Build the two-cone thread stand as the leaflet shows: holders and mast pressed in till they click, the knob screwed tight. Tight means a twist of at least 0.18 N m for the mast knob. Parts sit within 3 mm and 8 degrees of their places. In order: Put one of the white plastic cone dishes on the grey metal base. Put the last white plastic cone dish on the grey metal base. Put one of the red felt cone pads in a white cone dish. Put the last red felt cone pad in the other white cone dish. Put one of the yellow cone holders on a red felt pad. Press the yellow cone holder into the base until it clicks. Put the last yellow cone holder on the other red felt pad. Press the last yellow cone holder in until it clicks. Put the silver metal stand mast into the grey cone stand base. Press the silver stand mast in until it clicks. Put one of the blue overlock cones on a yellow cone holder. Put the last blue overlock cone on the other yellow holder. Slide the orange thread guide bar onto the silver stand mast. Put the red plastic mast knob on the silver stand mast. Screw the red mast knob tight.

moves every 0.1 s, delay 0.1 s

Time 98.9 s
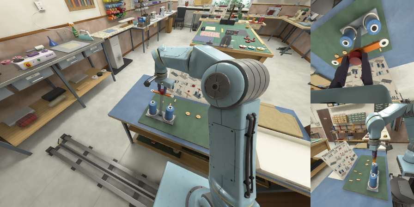C547 R507602371499600500435499576029e540535298 E523548

R507501502500555500500
R507501501500556500500
R507501499500555500500
R507501498500552500500
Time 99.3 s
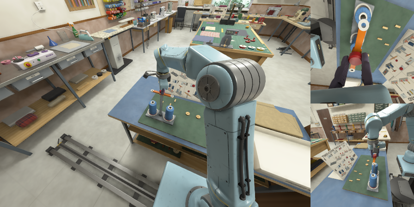C547 R510602372499600500513500599029e537534296 E523548

R505501498500542500500
R503501498500530500500e499498497
R502501498500517500500
hold
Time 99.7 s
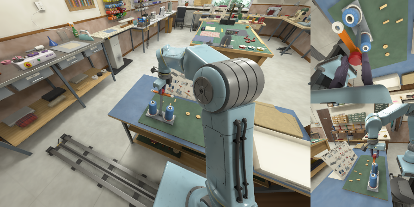C547 R511602371499600501565500576029e535534295 E523548

hold
R499501501500489500510
R498501503499476500509
R497501504499462500500
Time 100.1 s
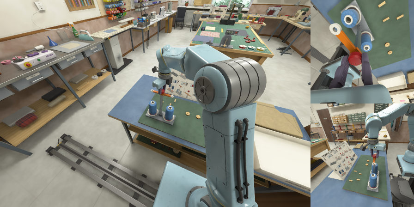C547 R511602371499600501557500582031e536534296 E523548

R494500503500452500500
R493499501500447500500
R492500500500446500500
R493500499500445500500
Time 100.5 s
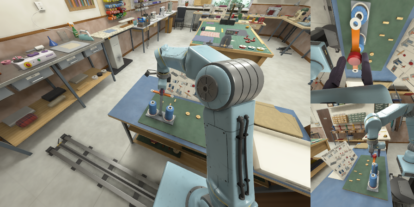C547 R509602372499600500490500599038e539535298 E523548

R492500497500444500500
R493500495500443500500
R495500494500443500500
R497499493500444500500
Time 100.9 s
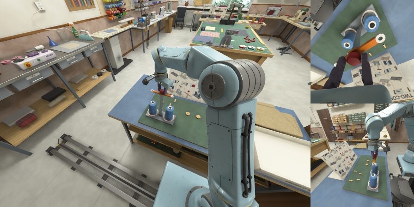C547 R506602371499600500419500558038e542535299 E523548

R498500492500446500500
R499500492500446500500
R501500492500446500500e514499500
R503500493500446500500
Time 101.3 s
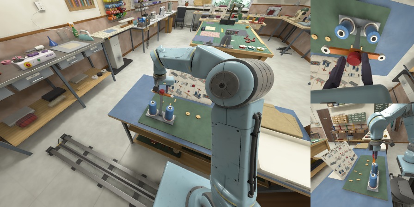C547 R505602368500600500402500480038e547535299 E523548

R504500494500446500500
R505500494500446500500
R506500496500448500500
R507500497500449500500
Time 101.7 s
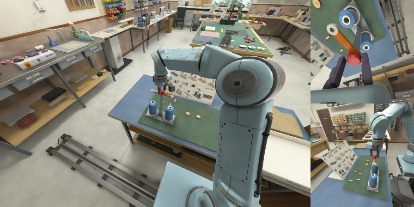C547 R507602365500600501447500415038e552534298 E523548

R507501498500449500500
R507500500500449500500
R507500501499448500500
R507500502499448500500e516506507
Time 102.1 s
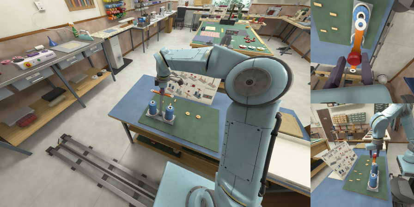C547 R510602364500600501521501402038e558535300 E523548

R507500504500449501500
R506500505500449501500
R504500506500449500500
R503501507500450500500
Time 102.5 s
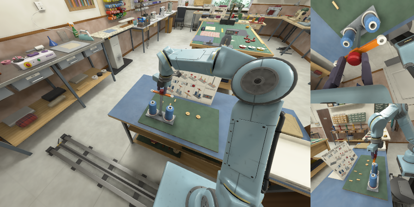C547 R513602366499600500583501445038e563538303 E523548

R502500507500455500500
R499500504500465500500
R498500502500482500462
R499501500500504500500
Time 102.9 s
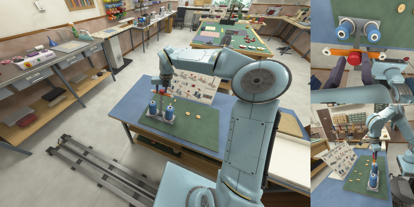C547 R513602368499600500600501501038e565541306 E523548

R499501497500524500500
R498500495500539500500e496495494
R497500494500547500500
R497500494500550500500
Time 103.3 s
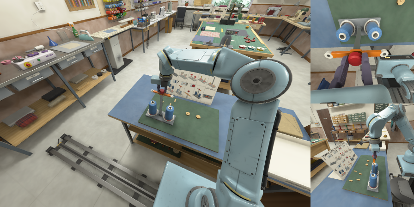C547 R513602367499600500592501461029e563539304 E523548

R496500495500551500500
R495500496500551500500
R494500497500552500500
R493500498500552500500
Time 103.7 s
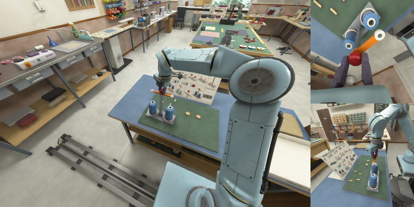C547 R511602365499600500539501408029e558535300 E523548

R493500500500552500500
R493500501500551500500
R494500502500551500500e489500500
R494500504500552500500e490501501
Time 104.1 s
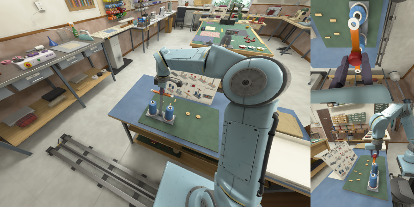C547 R508602365499600500463500407029e552534299 E523548

R495500505500553500500
R496500506500553500500
R497500507500554500500
R498500507500554500500
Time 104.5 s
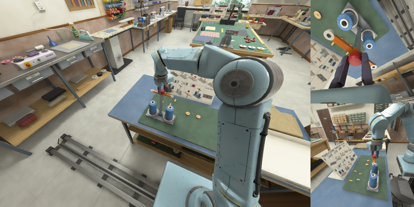C547 R506602367499600500408499461029e547534299 E523548

R500500507500553500500
R501500507500554500500
R503500507500554500500
R504500506500554500500
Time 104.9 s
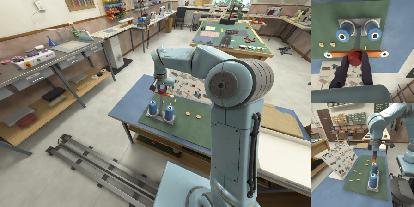C547 R506602370499600500409499541029e542535298 E523548

R505500505500553500500
R506500504500554500500
R507500503500554500500
R507500502500554500500
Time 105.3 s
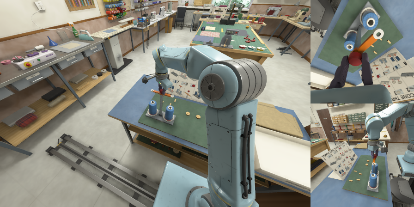C547 R508602372499600500476500597029e538535297 E523548

R507500500500554500500e496498497
R507500499500554500500
R506500498500547500500
R504500498500535500500
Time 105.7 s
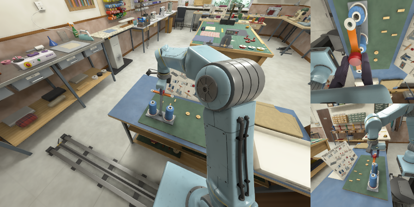C547 R511602372499600500544500590029e536534296 E523548

R503500498500521500500
hold
hold
R500500500500498500510
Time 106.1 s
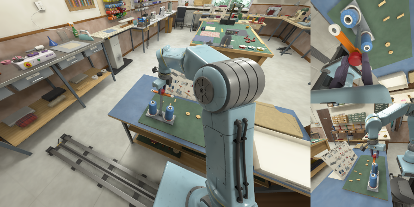C547 R512602371499600500566500575029e535534295 E523548

R499500501500489500509
R498500502500478500500
R496500503500464500500
R494500504500452500500
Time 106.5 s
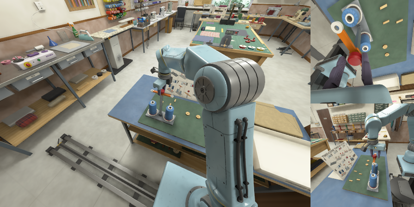C547 R511602372499600500547500589038e537534296 E523548

R493500502500447500500
R492500500500445500500
R492500498500444500500
R493500497500443500500
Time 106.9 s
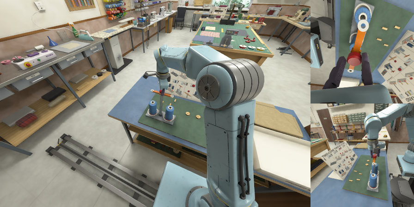C547 R508602372499600500469499595038e539535299 E523548

R494500495500444500500
R495500494500444500500
R496500493500444500500
R498500492500444500500e513499501
